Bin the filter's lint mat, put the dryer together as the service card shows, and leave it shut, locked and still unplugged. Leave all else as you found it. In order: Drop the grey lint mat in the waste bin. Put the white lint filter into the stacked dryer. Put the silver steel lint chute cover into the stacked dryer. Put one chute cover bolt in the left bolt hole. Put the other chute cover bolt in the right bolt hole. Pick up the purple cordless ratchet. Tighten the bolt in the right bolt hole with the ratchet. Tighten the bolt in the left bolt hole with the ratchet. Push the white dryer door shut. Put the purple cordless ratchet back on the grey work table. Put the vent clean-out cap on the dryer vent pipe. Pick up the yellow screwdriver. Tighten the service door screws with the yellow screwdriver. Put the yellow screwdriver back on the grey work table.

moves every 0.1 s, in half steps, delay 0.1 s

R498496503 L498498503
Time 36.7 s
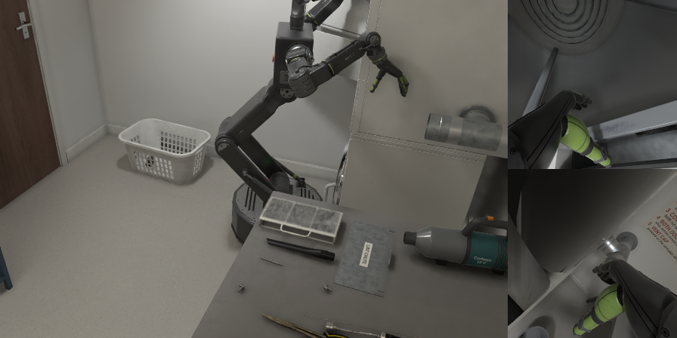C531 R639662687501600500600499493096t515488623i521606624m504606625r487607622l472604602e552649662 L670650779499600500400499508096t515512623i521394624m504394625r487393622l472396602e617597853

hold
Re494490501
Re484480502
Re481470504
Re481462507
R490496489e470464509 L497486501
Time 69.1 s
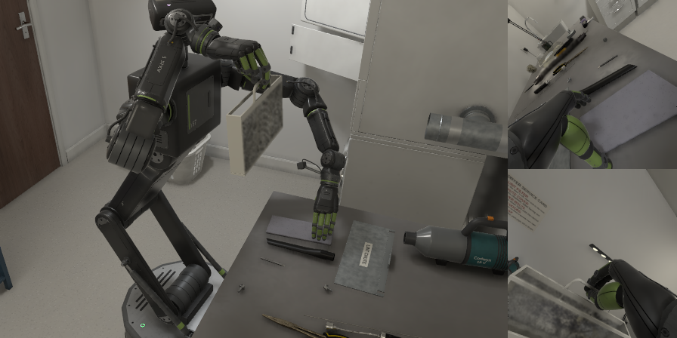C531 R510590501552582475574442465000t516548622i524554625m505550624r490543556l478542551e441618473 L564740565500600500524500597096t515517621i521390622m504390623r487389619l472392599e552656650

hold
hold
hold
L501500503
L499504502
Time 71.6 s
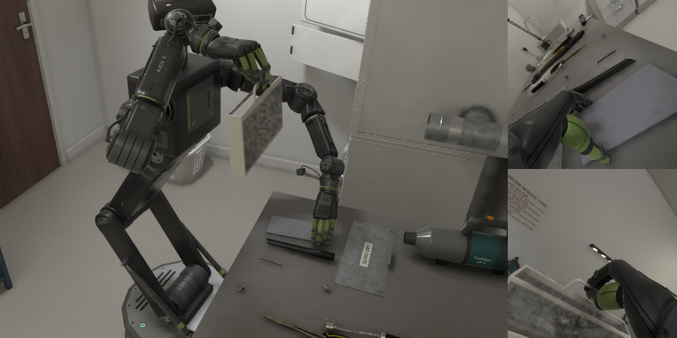C531 R510590501552582475574442465000t516548622i524554625m505550624r490543556l478542551e441618473 L564743565500600499524501597096t515509624i521401626m504395625r488402621l473401605e551659650

Lt500495500i500504500r500506500l499505502
Lt500495500i500504500r500506500l500505502
Lt500494500i500504500r500506500l499506501
Lt500494500i500504500r500506500l499504500
Lt500494500i500505500r500506500l499503500
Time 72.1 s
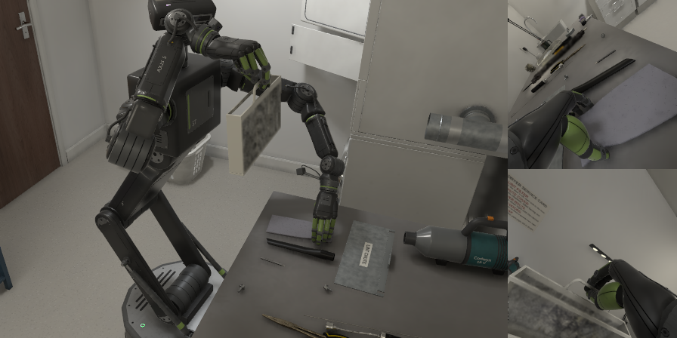C531 R510590501552582475574442465000t516548622i524554625m505550624r490543556l478542551e441618473 L565743565500600499524501597087t515502624i521406625m504394625r488410621l473413610e551659650

L499498502t500494500i500505500r500505500l499499499
Lt500493500i500505500r500505500
L498500503t500493500i500506500r500505500l499497498
Lt500494500r500505500l499494498
Lt500494500i500506500r500505500l499492498
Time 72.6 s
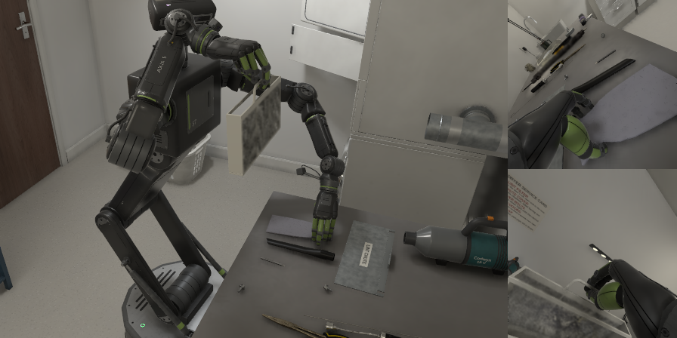C531 R510590501552582475574442465000t516548622i524554625m505550624r490543556l478542551e441618473 L564743565500600500524500597077t515494624i521411625m504393625r488417621l473417611e551659650

Lt500494500i500506500r500505500
Li500506500r500505500
L499500502t500494500i501506500r500505500
Li501506500r500505500
L499498502t500495500r500505500
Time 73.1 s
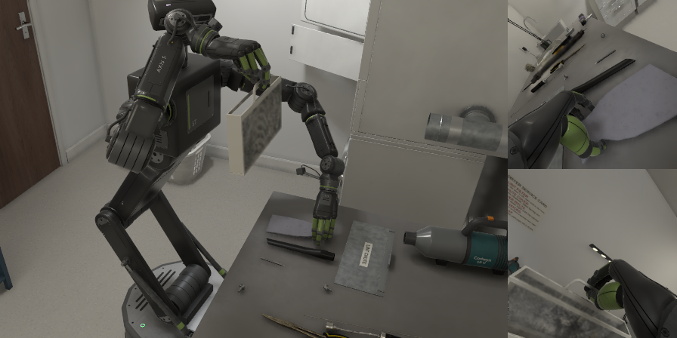C531 R510590501552582475574442465000t516548622i524554625m505550624r490543556l478542551e441618473 L564743565500600500524500597070t515490624i521417625m504393625r488424621l472410609e551659650

Li500505500r500505500
Lt499501500i500505500r500505500
Li500505500r500505500
Li500505500r500505500
Li500505500r500505500
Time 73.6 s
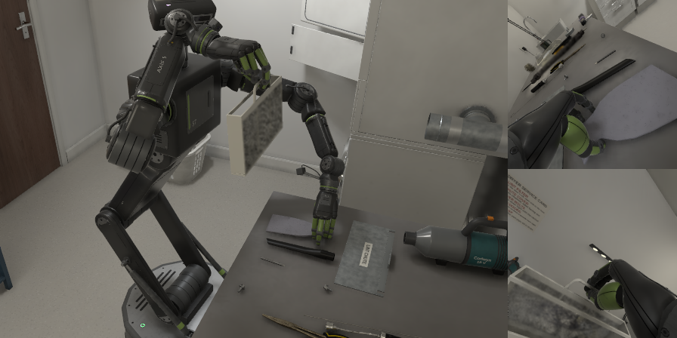C531 R510590501552582475574442465000t516548622i524554625m505550624r490543556l478542551e441618473 L564743565500600500524500597068t515490624i521422625m504393625r488430622l472410609e551658650

Lr500505500
Li500505500r500506500
Lr500506500
Li500505500r500506500
Li500505500r500506499
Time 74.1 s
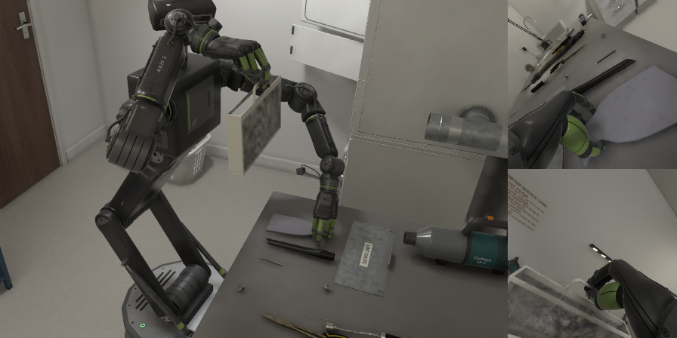C531 R510590501552582475574442465000t516548622i524554625m505550624r490543556l478542551e441618473 L564743565500600500524500597066t515491624i521427625m504393625r487437622l472410609e551658650

Li500505500r500507499
Li500505500r500506499
Li500506500r500506500
Lt500499500i500506500r500506500
Li500507500r500506500
